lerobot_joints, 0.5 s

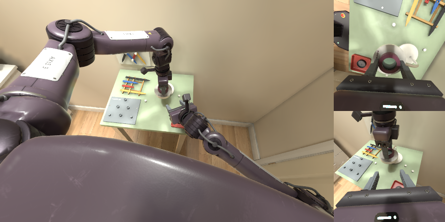R joints 19 28 -67 113 5 -47 -145, 444 89 197, 63 52 -58, 64 -77 0, 60. L joints 83 28 -106 69 -70 1 64, 561 187 144, 0 0 -100, 93 37 0, 58. Torso joints 866. Camera 117 20 758, 45 15 -88, 31 -95 0
{"right_j1.pos": 19.2, "right_j2.pos": 28.4, "right_j3.pos": -67.2, "right_j4.pos": 112.9, "right_j5.pos": 4.7, "right_j6.pos": -47.1, "right_j7.pos": -145.0, "right_grip.pos": 54, "left_j1.pos": 82.9, "left_j2.pos": 28.0, "left_j3.pos": -105.8, "left_j4.pos": 68.6, "left_j5.pos": -69.6, "left_j6.pos": 0.9, "left_j7.pos": 63.7, "left_grip.pos": 53, "t1.pos": 866.0}

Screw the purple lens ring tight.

{"right_j1.pos": 19.3, "right_j2.pos": 28.3, "right_j3.pos": -67.2, "right_j4.pos": 112.9, "right_j5.pos": 4.7, "right_j6.pos": -47.1, "right_j7.pos": -145.0, "right_grip.pos": 54, "left_j1.pos": 89.4, "left_j2.pos": 26.0, "left_j3.pos": -117.9, "left_j4.pos": 70.7, "left_j5.pos": -62.8, "left_j6.pos": 8.5, "left_j7.pos": 7.8, "left_grip.pos": 44, "t1.pos": 866.0}
